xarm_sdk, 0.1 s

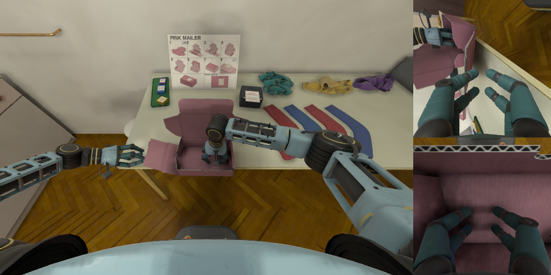R 433 -35 797, 0 0 -100, 1 100 0, 35, tips 18 -26 131, 19 25 131, -19 25 131, -19 -26 131. L 421 281 838, 27 -82 -50, -15 48 -86, 11, tips 19 13 131, 19 -14 131, -19 -13 131, -19 13 131. Base. Head 0 54. Camera 123 2 1390, 58 0 -81, 0 -100 0
right.set_servo_cartesian([432.7, -35.1, 797.1, -180.0, 0.1, 179.3])
right.set_gripper_position(265)
right.move_thumb(18.5, -25.7, 130.6)
right.move_index(18.6, 25.3, 130.5)
right.move_middle(-18.6, 24.9, 130.6)
right.move_ring(-18.6, -26.2, 130.6)
left.set_servo_cartesian([420.8, 280.8, 838.4, -120.2, 0.3, -161.7])
left.set_gripper_position(82)
left.move_thumb(18.8, 13.5, 130.7)
left.move_index(18.6, -13.5, 130.7)
left.move_middle(-18.6, -12.6, 131.1)
left.move_ring(-18.6, 12.7, 131.0)
base.move(0.0, 0.0, 0.0)
head.move(-0.1, 54.4)

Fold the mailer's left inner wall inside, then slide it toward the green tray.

right.set_servo_cartesian([432.7, -36.2, 789.2, -179.8, -0.1, 179.3])
right.set_gripper_position(280)
right.move_thumb(18.5, -26.2, 131.0)
right.move_index(18.6, 25.6, 130.9)
right.move_middle(-18.6, 27.0, 131.5)
right.move_ring(-18.6, -26.0, 130.7)
left.set_servo_cartesian([421.4, 263.5, 820.6, -116.0, 0.0, -160.6])
left.set_gripper_position(85)
left.move_thumb(18.8, 14.1, 130.7)
left.move_index(18.6, -13.4, 130.8)
left.move_middle(-18.6, -12.5, 131.1)
left.move_ring(-18.6, 13.2, 131.1)
